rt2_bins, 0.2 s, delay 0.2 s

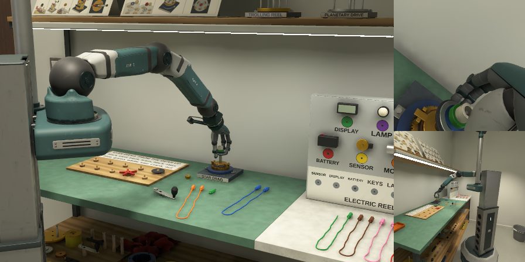R 630 492 916, 2 1 -100, 77 64 2, 47, tips 15 14 124, 24 76 125, 7 76 125. Base. Camera 18 -1325 1462, 26 94 -23, 96 -27 0

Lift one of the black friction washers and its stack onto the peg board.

0 128 128 136 128 128 128 170 128 128 128 128 128 128 128 128 128 128 128 128
